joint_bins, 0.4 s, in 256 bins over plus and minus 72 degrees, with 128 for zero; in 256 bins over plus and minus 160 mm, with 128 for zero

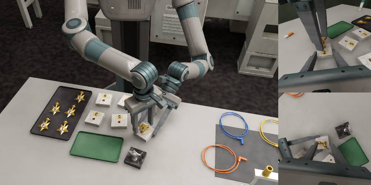R joints 83 -8 -83 47 -101 91 18, 711 114 915, 0 0 -100, 61 -80 0, 60. L joints 24 24 -23 113 -145 70 1, 684 132 869, 65 -44 -62, -56 -83 0, 65. Torso joints 711. Camera 1300 128 1696, -70 -4 -71, -5 100 0

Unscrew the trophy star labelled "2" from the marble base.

127 128 131 128 125 129 215 119 128 128 128 128 128 128 128 109 128
